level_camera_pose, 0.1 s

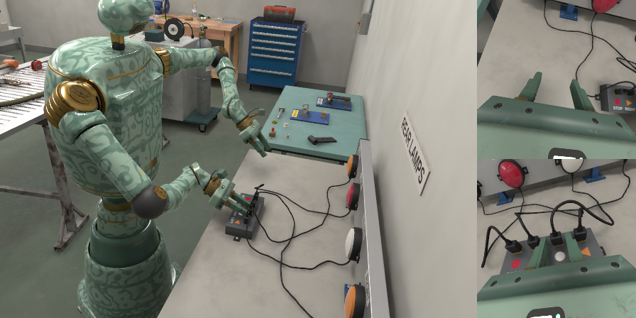R 68 729 955, 87 43 -25, -27 -2 -96, 33. L 146 657 1248, 66 71 -24, -34 1 -94, 56. Base. Camera 792, 3 49 87, 100 -6 0
R517682489587543475473498404033 L537664562566571476466501406056 B500500500

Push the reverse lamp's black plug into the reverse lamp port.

hold
